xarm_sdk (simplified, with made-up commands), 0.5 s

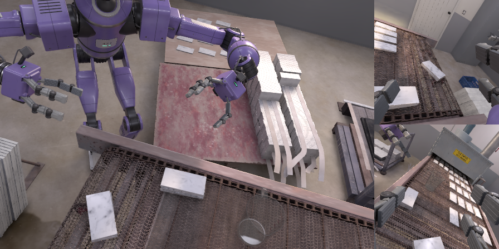R 579 -176 337, 53 83 -18, 83 -45 34, 101. L 633 222 261, 50 -84 -20, -60 -50 62, 122. Camera 1232 -157 942, -60 33 -73, 34 93 14
right.set_servo_cartesian([578.9, -175.8, 337.0, 117.7, -67.2, 121.9])
right.set_gripper_position(668)
left.set_servo_cartesian([633.0, 222.3, 261.5, 107.5, -49.1, 17.6])
left.set_gripper_position(808)

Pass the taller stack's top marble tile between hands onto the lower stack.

right.set_servo_cartesian([586.3, -179.8, 328.5, 115.2, -64.7, 127.1])
left.set_servo_cartesian([675.5, 209.9, 205.9, 116.6, -29.2, 9.9])
left.set_gripper_position(777)
